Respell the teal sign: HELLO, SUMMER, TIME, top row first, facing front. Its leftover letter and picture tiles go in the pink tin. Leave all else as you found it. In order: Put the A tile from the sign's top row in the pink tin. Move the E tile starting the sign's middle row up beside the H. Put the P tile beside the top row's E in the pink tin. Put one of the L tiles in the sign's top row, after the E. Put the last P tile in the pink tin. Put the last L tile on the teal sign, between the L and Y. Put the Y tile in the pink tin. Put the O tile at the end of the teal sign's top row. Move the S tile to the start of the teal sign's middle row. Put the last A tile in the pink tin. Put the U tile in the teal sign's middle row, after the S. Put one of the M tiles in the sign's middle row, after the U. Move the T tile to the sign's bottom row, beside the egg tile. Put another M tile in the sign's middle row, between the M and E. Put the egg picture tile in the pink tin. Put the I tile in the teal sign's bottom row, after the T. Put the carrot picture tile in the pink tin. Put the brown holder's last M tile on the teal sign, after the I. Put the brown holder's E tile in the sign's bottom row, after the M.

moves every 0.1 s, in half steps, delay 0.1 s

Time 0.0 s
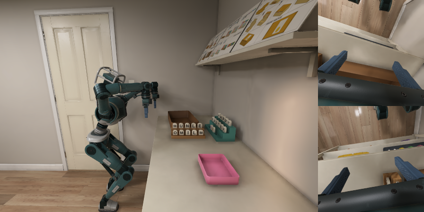C512 R478573511500600500496500600110e416522470 L491579607501600500496500600110e454536671

hold
R500496500 L500496500
R500484500e500484500 L500484500e500484500
R500468500e500468500 L500468500e500468500
R500458500e500458500 L500458500e500458500
R500450500e499456503 L500450500e499454498
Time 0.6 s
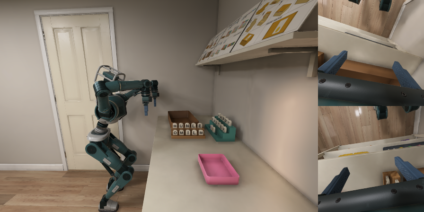C512 R478568511500600500496500600110e415519470 L491573607501600500496500600110e454532671

R500450500e499456503 L500450500e499456498
R500458500e500460500 L499458498e500460500
R500460500e500460500 L500460500e500460500
R500462500e500460500 L500462500e500460500
R500462500e500460500 L500462500e500462500
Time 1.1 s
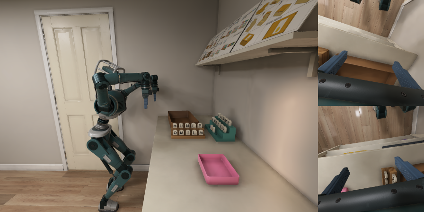C512 R478555511500600500496500600110e415507470 L491561607501600500496500600110e454521670

R500464500e500462500 L500464500e500462500
R500464500e500462500 L500462500e500462500
R500468500e501464497 L500468500e501464502
R500482500e503474496 L500482500e502474504
hold
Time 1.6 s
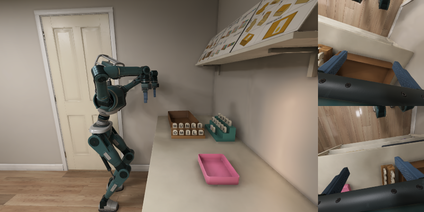C512 R478545511501600500496500600110e415496470 L491551607501600500496500600110e454510671

R500500500
hold
hold
hold
L519498497499504489500
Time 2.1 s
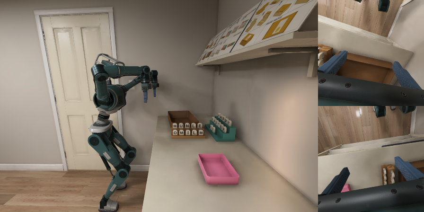C512 R478545511500600500496500600110e416495470 L491551607501600500496500600110e454509671

L541496493496508479500
L563492487495514467500
L579486483495516458500
L583478479493518454500
L581470475492520453500
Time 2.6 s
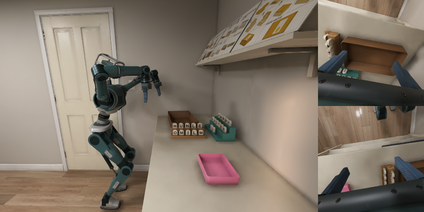C512 R478545511500600500496500600110e416495470 L506549604527596495508503600110e455509671

L576462473494518452500
L571454471494518452500e496494502
L567446469491520451500e495494503
L559444471492518453500e497500504
L544452476495514462500
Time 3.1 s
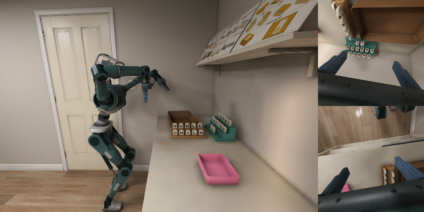C512 R478545511500600500496500600110e416495470 L526537596564574480527503596110e455509671

L529464481496510473500
L514480488496506484500
hold
hold
hold
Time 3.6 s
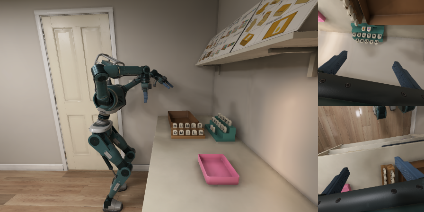C512 R478545511500600500496500600110e416495470 L531530592574561473534500594110e455509671

R500496500 L501496502
R500482500e500482500 L501482502e500482500
R500466500e500464500 L500464500e501464497
R500456500e500456500 L499454498e501456497
R500456500e500458500 L500456500e499458498
R500462500e500460500 L500462500e500460500
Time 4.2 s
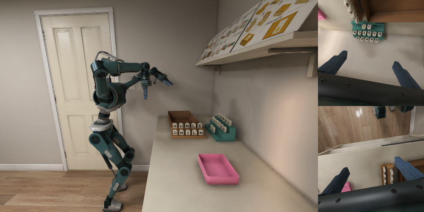C512 R478538511500600500496500600110e415489470 L531523592574561473534500594110e455503671

R500476500e502468499 L500476500e501470502
hold
R500500500
hold
hold
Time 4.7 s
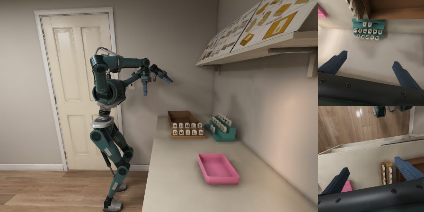C512 R478533511500600500496500600110e416482470 L531518592574561473534500594110e455497671

hold
B500500499
B502499494
B505498487
B508497479
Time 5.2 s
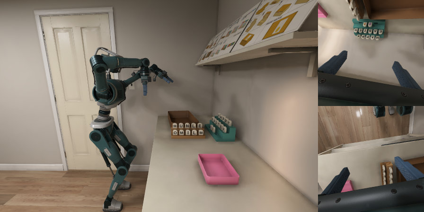C512 R478533510500600500496500600110e415482470 L532517591574561472535500594110e456497670

B510496471
B513494463
B515493456
B517492450
B520491445
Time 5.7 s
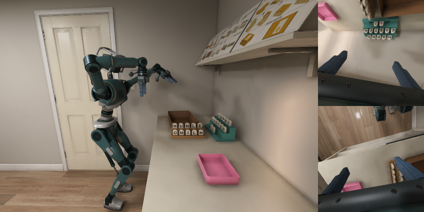C512 R474533496501600500509500600110e407482464 L538517570570561464546500589110e472497658

B522490439
B523489434
B524489430
B525488426
B526487423
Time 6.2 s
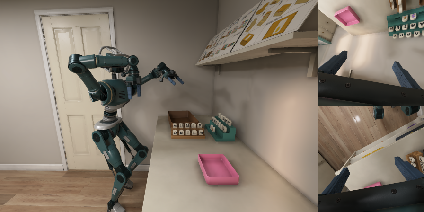C512 R463533470501600500532500595110e389482455 L542517527559561448566500575110e499497628

B527487421
B528487420
B528486419
B528486420
B527486420
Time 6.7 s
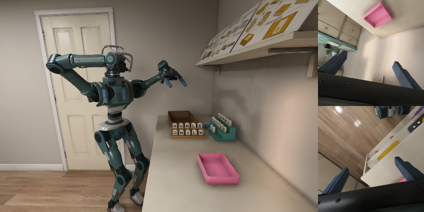C512 R440533443501600500560500580110e365482451 L532517473541561432586500552110e522497582

B527487422
B526488424
B525488428
B523489432
B522490436
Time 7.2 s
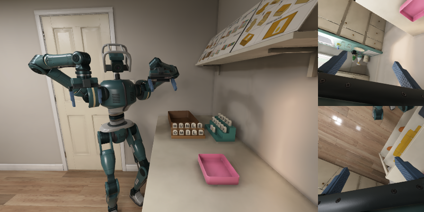C512 R410533425501600500581500559110e341483454 L507517426519562423597500524110e530497533

B520491441
B519491447
B517492453
B514494460
B511495467
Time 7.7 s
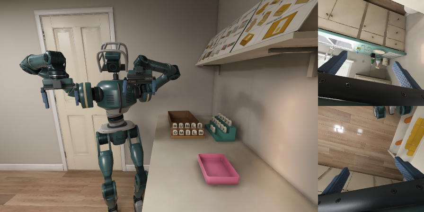C512 R385533417501600500592500540110e324482461 L480517397502562421600500502110e526497497

B509496475
B506498482
B503499490
hold
hold
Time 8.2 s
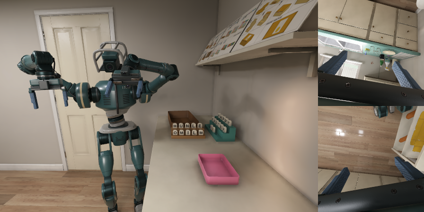C512 R375533416500600500595500532110e318482465 L468518387495562421600500493110e523497483

hold
hold
hold
L503500501
L513500500501498502500
L529502499502494504500
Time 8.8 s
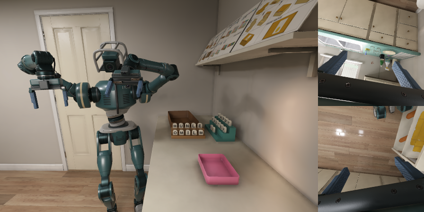C512 R375533416500600500595500532110e318482465 L468517387495561421600500493110e523497483

L545504500501490506500
L560506504503488510500
L577508506504484512500
L592512510504482512500
L606518514506478513500
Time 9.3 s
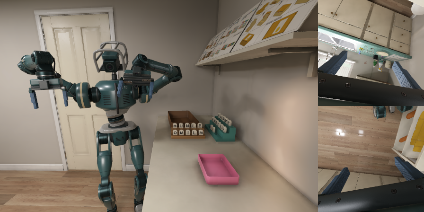C512 R375533416500600500595500532110e318482465 L482519388498563422600508504110e529500487

L618522522508476516500
L629528530507472519500
L639534540507470519500e548540556
L645540553508468521500e547546564
L648546565508466521500
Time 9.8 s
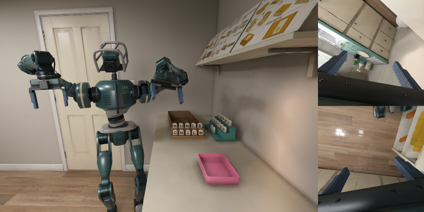C512 R375533416500600500595500532110e318482465 L516526395506568427593522528110e542508500

L651552579508464521500
L651556592509462522500
L647560608509460522500
L638566621509458522500
L630566634509458522500
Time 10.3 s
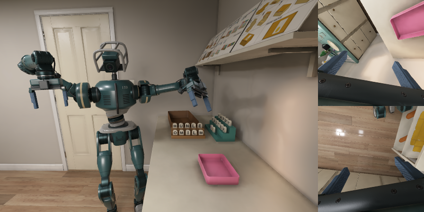C512 R375533416500600500595500532110e318483465 L558541418515576437571537560110e553520524

L620566646510460520500
L609564656509460518500
L596560660509462513500
L585556666512464510500
L574548666511468504500
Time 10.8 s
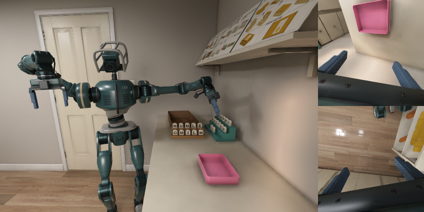C512 R375533416500600500595500532110e318483465 L590559458522584450535541584110e552530553

L563542667513472498500
L553536666516476492500
L543530662519482488500
L534524653520486486500
L525520644520488486500e449504563
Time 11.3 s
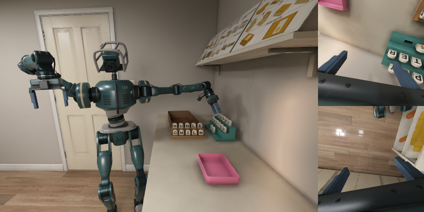C512 R375533416500600500595500532110e318483465 L608570504535588468514529595110e541535578

L517516632521492488500e453506553
L511510620521494488500e455508545
L503506606520494490500e457504539
L501506591518494491500e462500532
L499504574514496493500e471500523
